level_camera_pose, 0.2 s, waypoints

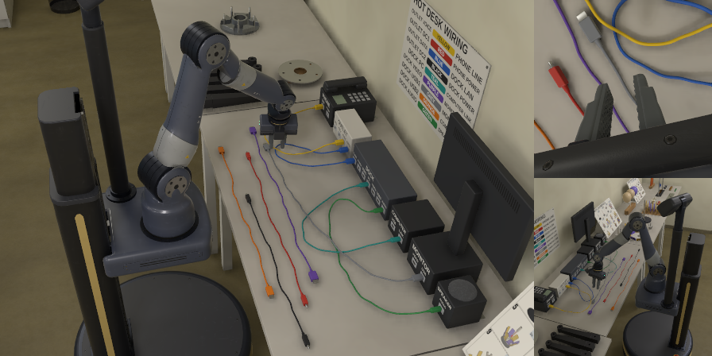R 57 1207 1578, -2 97 26, 100 0 6, 24. Base. Camera 1280, 1 65 76, 100 -2 0
R514802644498597526600500506024 B500500500

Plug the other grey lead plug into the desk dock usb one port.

R507804655495596526598500519024
